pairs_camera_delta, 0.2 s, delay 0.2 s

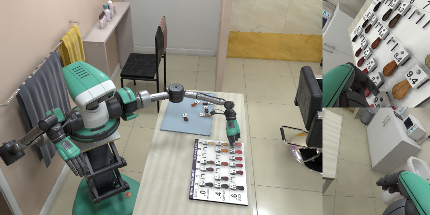R -361 245 1368, 3 80 60, 78 36 -51, 96, tips 15 -12 123, 21 106 124, 4 106 125, -13 107 122, -28 104 102. L 417 204 1877, 27 79 55, 15 -60 79, 10, tips 15 -29 124, 16 -65 125, 7 -44 63, -10 -43 56, -22 -42 51. Base. Camera 2191, -2 -79 -61

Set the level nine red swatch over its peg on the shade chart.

R: position x=+0 y=+0 z=+0 thumb thumb_x=+0 thumb_y=+0 thumb_z=+0 | L: position x=+0 y=+10 z=+6 grip=-10 thumb thumb_x=+1 thumb_y=-13 thumb_z=-4 index index_x=+1 index_y=+12 index_z=-3 middle middle_x=+0 middle_y=+0 middle_z=+1 ring ring_x=-1 ring_y=+0 ring_z=+1 little little_x=+0 little_y=+0 little_z=+0 | base forward=+0 left=+0 turn_left=+0.0
